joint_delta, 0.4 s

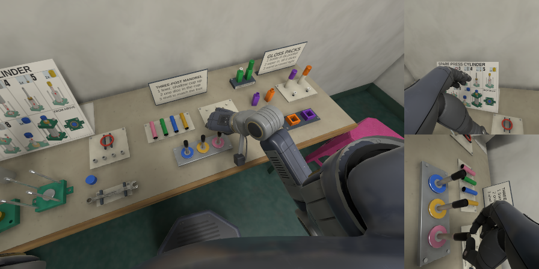R joints 89 22 -99 126 28 -77 -40, 412 -164 103, 34 -23 -91, 56 83 0, 1, tips 17 34 107, 19 56 108, 6 44 67, -10 41 59, -22 40 54. L joints 91 81 -32 133 80 -99 74, 365 323 407, 45 -25 -86, -76 -61 -22, 96, tips 15 12 123, 21 -106 124, 4 -106 125, -13 -107 122, -28 -104 102. Torso joints 590. Base. Head -14 59. Camera 98 -16 636, 50 -13 -86, -25 -97 0

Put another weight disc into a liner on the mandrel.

R500500500500500500500505t500497500i499505500m500500504r500500502l500500502 B500500500 E501500
